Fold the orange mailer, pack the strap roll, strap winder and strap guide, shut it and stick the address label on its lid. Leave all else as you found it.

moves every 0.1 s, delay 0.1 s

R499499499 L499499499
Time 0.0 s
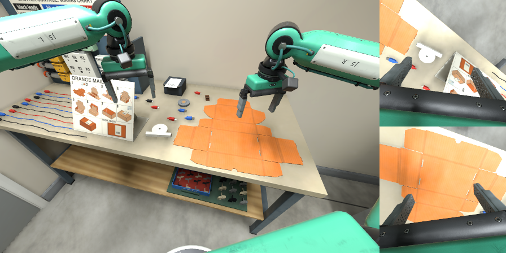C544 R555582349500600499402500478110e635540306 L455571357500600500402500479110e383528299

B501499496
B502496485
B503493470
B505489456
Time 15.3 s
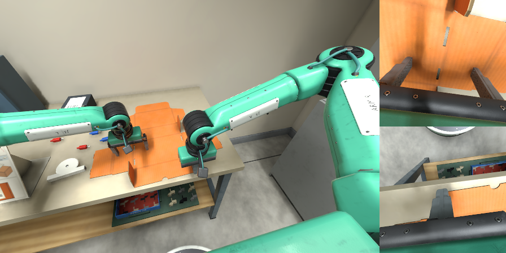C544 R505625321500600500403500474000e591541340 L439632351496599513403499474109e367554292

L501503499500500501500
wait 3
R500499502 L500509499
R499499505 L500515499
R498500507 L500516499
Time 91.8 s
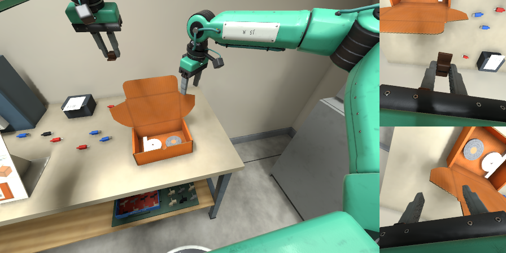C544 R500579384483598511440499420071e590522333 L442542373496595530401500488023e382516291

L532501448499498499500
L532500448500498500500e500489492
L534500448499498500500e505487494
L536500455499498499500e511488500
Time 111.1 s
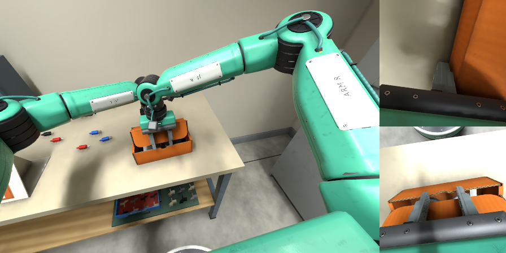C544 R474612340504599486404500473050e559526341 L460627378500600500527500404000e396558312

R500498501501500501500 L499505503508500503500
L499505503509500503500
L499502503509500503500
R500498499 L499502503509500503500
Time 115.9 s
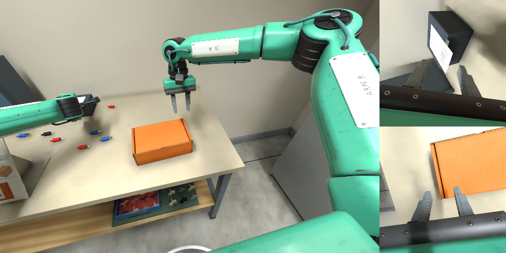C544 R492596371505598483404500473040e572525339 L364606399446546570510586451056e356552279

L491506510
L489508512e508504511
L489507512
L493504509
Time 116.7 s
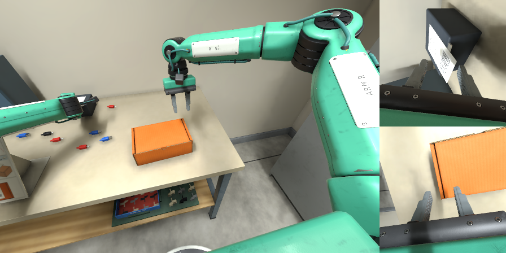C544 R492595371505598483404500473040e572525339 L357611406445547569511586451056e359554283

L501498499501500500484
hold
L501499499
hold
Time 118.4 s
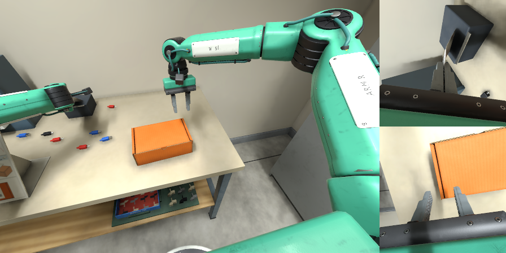C544 R492595371505598483404500473040e572525339 L359594400445546570510587451000e355548278

L548490481
L558496480501499500500
L559497480
L559498480501499500500e516496520
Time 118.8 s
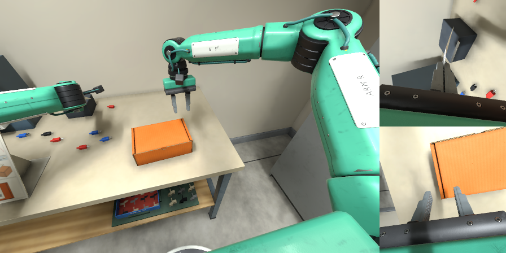C544 R492596371505598483404500473040e572525339 L382590390444545570511587452000e358543279

L559498479502499501500e519494522
L559497479502499501500
L559498480
L559497480501499500500
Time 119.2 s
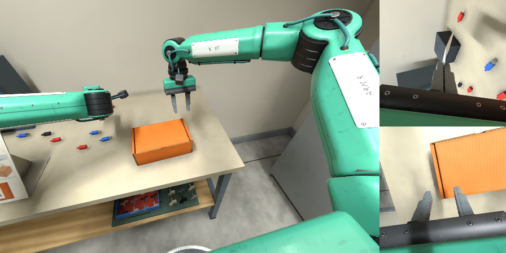C544 R492596371505598483404500473040e572525339 L408589380443543570511588454000e366540289

L558498480501498500500
L558498480e540485529
L558497479501499500500e551467527
L558496479e557463524
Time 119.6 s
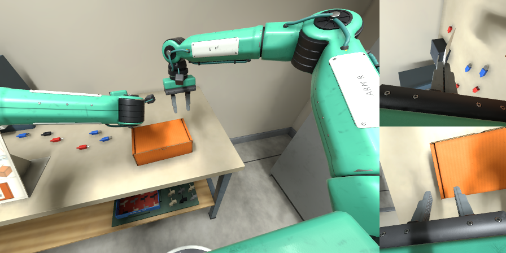C544 R492596371505598483404500473040e572525339 L430589372442542570511589456000e378537298

L558497480501499500500e561469521
L558497480501499500500e564471517
L557497479501499500500e566474512
L557497479e572471505
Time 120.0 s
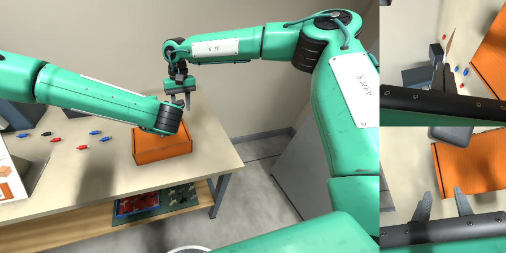C544 R492596371505598483404500473040e571525339 L456588363441541570511590458000e405522307

L555499480501499500500e571476500
L546506483e555495503
L534515487501500500500
L517519493
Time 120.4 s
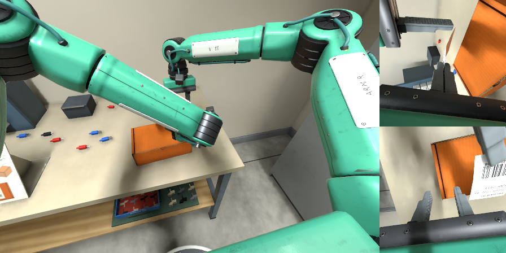C544 R492595371505598483404500473040e571525340 L477590355440539570511591459000e433513308

L504519497500500500500
L499511499
L499503499
hold
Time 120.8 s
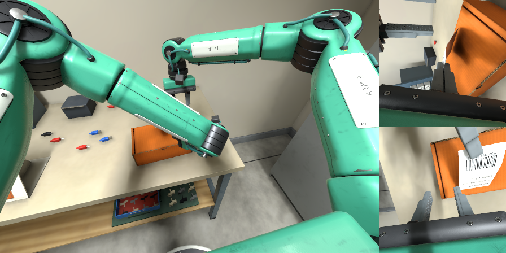C544 R492596371505598483404500473040e571525339 L480596354439539570511591459000e440519310

hold
hold
hold
L499499499
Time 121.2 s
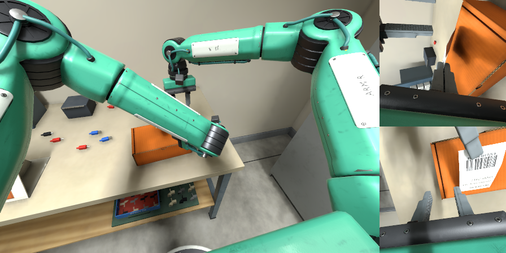C544 R492596371505598483404500473040e571525339 L480596354440539570511591459000e440519310

L498499499
hold
hold
hold
R492502496 L500504496500499500500
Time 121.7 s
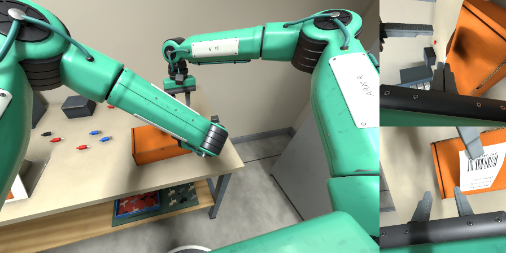C544 R492596371505598483404500473040e571525339 L480596354440539570511591459000e439518310

R484505494499500500500 L501509493
R477508492e478503503 L501512492499499500500
R473510491499499500500 L501514492498500499500
R473511490499499499500 L501515492497500499500
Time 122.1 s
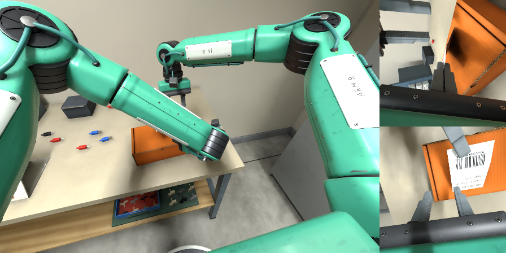C544 R484599369505598482404500473040e563526341 L481601351439540568512590458000e441522312

R474513490 L501514493496500499500
R480519493499500500500 L501514496496500498500
R486523495 L500513497496500498500
R493519497 L500507498
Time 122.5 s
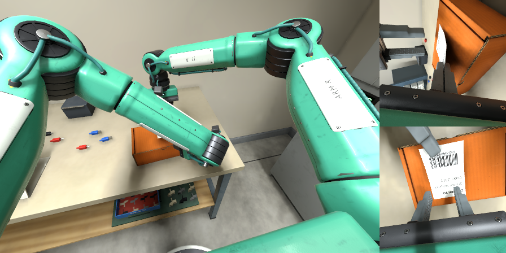C544 R475605366506598480404500472040e556530342 L481607350440544566513588454000e441525313

R498513498
R500512498 L500499499
R500512499e497505501 L499499499500500500512
R500507499 L499498499
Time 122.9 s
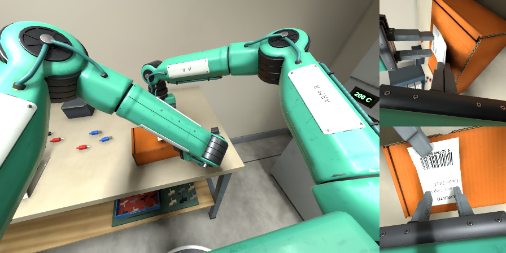C544 R473612365506598480404500472040e554534343 L481609349440546565514587452000e441526313

L500495497500500500512
L504486486498502499500
R500500499 L504478475496504499503
R500494497 L487478475493508498500
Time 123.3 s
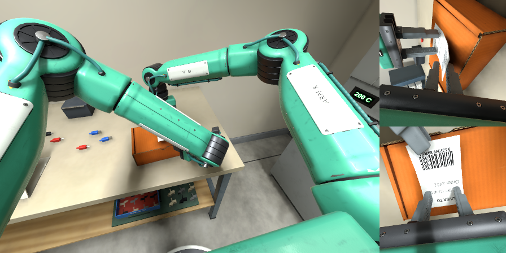C544 R473614365505598480404500472040e553534343 L482606347441547565514586451013e440524313

R501488493 L467482479490511496504
R503489483 L457484481489512496500
R506496474 L456484481489512496503
R506506480 L458484482489513496500
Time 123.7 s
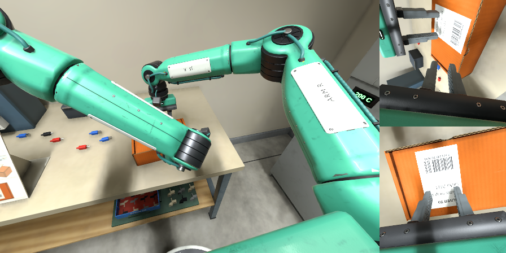C544 R475611360506598480404500472040e558531343 L468597336455560566508576436023e411512304

R503513491 L459484482489513496503
R501510498 L458484481488512496500e426493452
R500502499 L459484481488512496500e430499445
R501494497 L464486483490511497500e440505447
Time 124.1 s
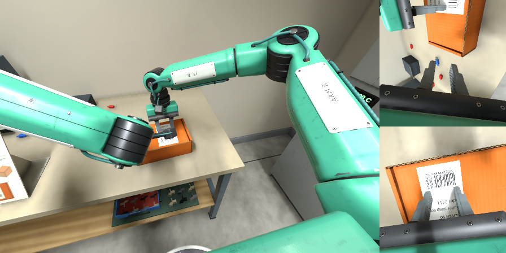C544 R476614357506598480404500472040e558532343 L452591330470572563499565424026e386509289

R503487492 L470489486492509498504e451508453
R506488483 L478491490494506498500
R509496475e508491497 L485493492496504499500
R507508480 L493495496498502500500
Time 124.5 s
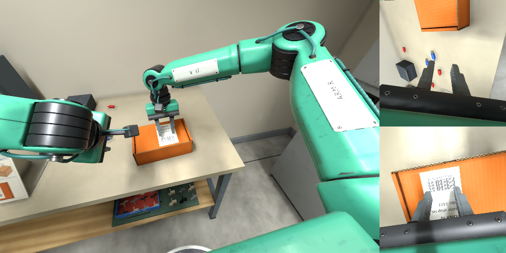C544 R477611353506598480404500472040e561530342 L438586324482581556490556417030e364512269

R504515491 L498498498499501500500
R502511498
R501503499 L501500500
hold
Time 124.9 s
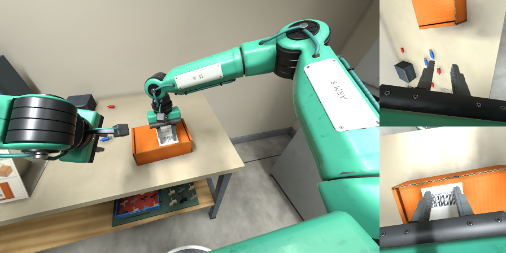C544 R479615348506598480404500472040e562530342 L436585323484582555488554416030e360513265

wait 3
L501499500
L502499500
hold
hold
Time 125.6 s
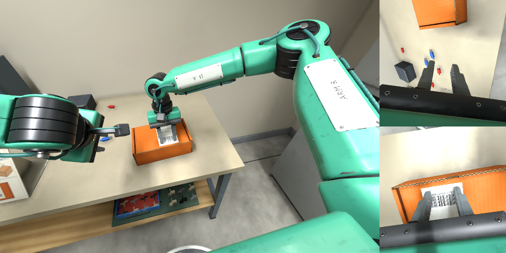C544 R479615348506598480404500472040e562530342 L436585324484582555489554416030e361513266

hold
R501490499
R502477500500500500503
R509467503502500500500
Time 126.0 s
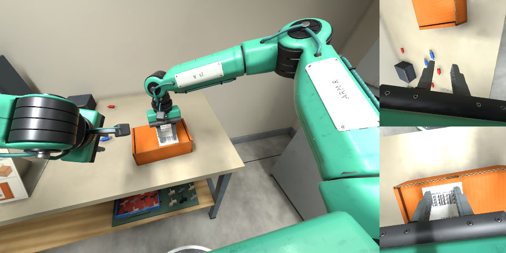C544 R479612348506598480404500472041e562529342 L436585323484582555489554416030e361513266

R519463506503500501505e520479491
R529467510505500502500
R535473513507500502506
R538477515507500502500
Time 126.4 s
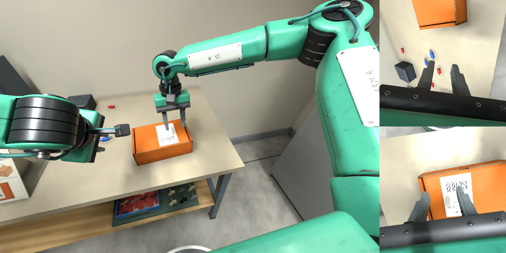C544 R488598352504599487404500472054e572521338 L436585323484582555489554417030e361513266

R538478515507500502504
R533480513506500501500e531493487
R528483511505500501500e525493488
R521488508504500501500
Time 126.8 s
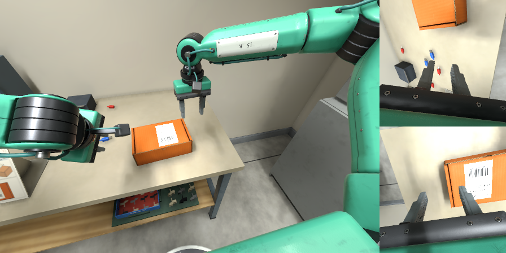C544 R503588358501600496404500472058e588517332 L436585323484582555488554416030e361513266

R514491505503500501500
R507495502
R502498500
hold
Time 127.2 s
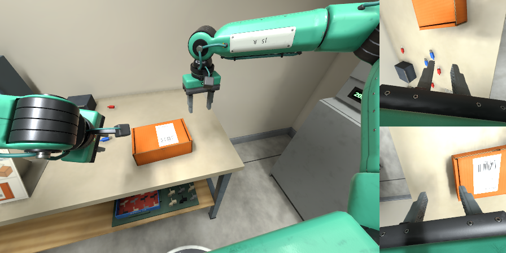C544 R509586360500600500404500472058e595516329 L436585324484582555488554416030e361513266

hold
hold
hold
hold
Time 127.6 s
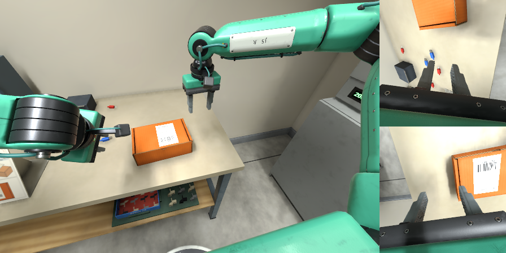C544 R509586360500600500404500472058e595516329 L436585324484582555489554416030e361513266

hold
hold
hold
hold
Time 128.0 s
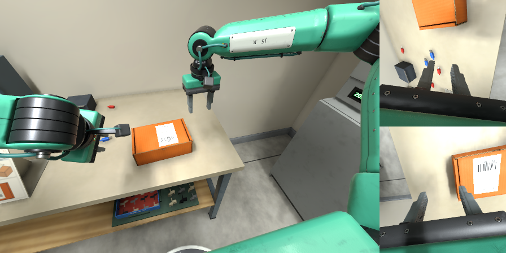C544 R509586360500600500404500472058e595516329 L436585324484582555489554416030e361513266

done
